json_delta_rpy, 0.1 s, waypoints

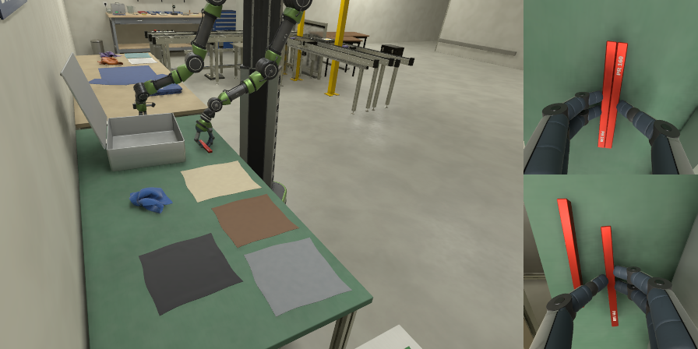R 258 -652 28, 1 0 -100, 70 71 0, 6, tips 0 -12 144, 12 12 146, -12 11 146. L 398 -192 16, 0 0 -100, 71 -70 0, 18, tips 0 16 144, 12 -18 146, -12 -19 146. Base. Camera 1940 466 817, -84 -18 -51, -23 97 4

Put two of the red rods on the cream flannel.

{"right": {"position": {"x": -27.0, "y": 15.1, "z": -6.4}, "rotation": {"roll": 0.0, "pitch": 0.0, "yaw": -3.2}, "grip": 0.00, "thumb": {"thumb_x": 0.0, "thumb_y": 17.9, "thumb_z": -8.9}, "index": {"index_x": 0.0, "index_y": -15.4, "index_z": -6.5}, "middle": {"middle_x": 0.0, "middle_y": -15.4, "middle_z": -6.5}}, "left": {"position": {"x": 0.0, "y": 0.1, "z": -0.4}, "rotation": {"roll": -0.2, "pitch": -0.2, "yaw": 0.0}, "grip": 0.03, "thumb": {"thumb_x": 0.0, "thumb_y": -18.1, "thumb_z": -8.0}, "index": {"index_x": 0.0, "index_y": 16.9, "index_z": -6.0}, "middle": {"middle_x": 0.0, "middle_y": 15.5, "middle_z": -5.6}}}
